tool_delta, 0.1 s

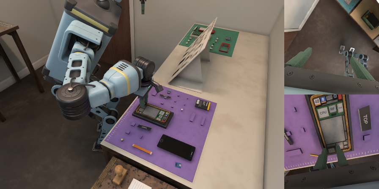R 9 645 643, 1 100 0, -45 0 -89, 25. L 6 480 1451, 0 100 0, 1 0 -100, 110. Base. Camera 689, 0 68 74, 100 0 0

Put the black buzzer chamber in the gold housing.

R500500507500500501497 B500500500
